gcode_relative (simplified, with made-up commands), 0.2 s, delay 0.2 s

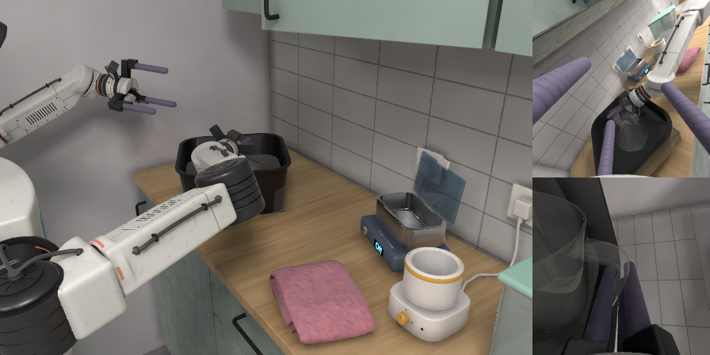R 783 338 182, 80 59 -13, -29 57 77, 17. L 554 369 358, 58 -80 -11, -77 -51 -39, 116. Camera 37 -822 693, 53 74 -42, 81 -59 -3

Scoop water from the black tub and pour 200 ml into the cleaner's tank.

T1 G91 G1 X0.2 Y-0.2 Z4.7 A0.0 B0.0 C0.0 S6.6
